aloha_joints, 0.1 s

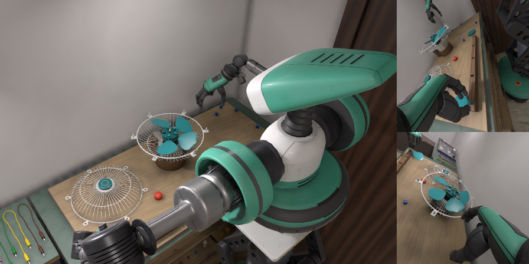R joints 43 42 -32 87 77 -76 -37, 529 -207 233, 0 1 -100, 50 87 1, 78, tips 15 0 124, 23 93 125, 6 93 125, -10 40 65, -22 39 59. L joints 23 101 -72 105 151 -34 -106, 262 420 89, -1 0 -100, -48 88 0, 20, tips 15 -29 124, 24 -65 125, 6 -64 125, -10 -40 66, -21 -40 59. Torso joints 399. Base. Camera -349 637 1159, 56 -49 -67, -64 -77 4
[0.402, 1.764, -1.248, 1.825, 2.640, -0.592, -1.858, 0.21, 0.015, -0.029, 0.124, 0.024, -0.065, 0.125, 0.006, -0.064, 0.125, -0.010, -0.040, 0.066, -0.021, -0.040, 0.059, 0.746, 0.734, -0.555, 1.523, 1.343, -1.333, -0.653, 0.82, 0.015, 0.000, 0.124, 0.023, 0.093, 0.125, 0.006, 0.093, 0.125, -0.010, 0.040, 0.065, -0.022, 0.039, 0.059, 0.399, 0.000, 0.000, 0.000]

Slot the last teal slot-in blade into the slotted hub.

[0.400, 1.749, -1.249, 1.812, 2.635, -0.591, -1.858, 0.17, 0.015, -0.030, 0.124, 0.024, -0.064, 0.125, 0.007, -0.063, 0.125, -0.010, -0.040, 0.066, -0.021, -0.040, 0.059, 0.746, 0.733, -0.556, 1.522, 1.343, -1.333, -0.653, 0.82, 0.015, 0.000, 0.124, 0.023, 0.093, 0.125, 0.006, 0.094, 0.125, -0.010, 0.040, 0.065, -0.022, 0.039, 0.059, 0.399, 0.000, 0.000, 0.000]
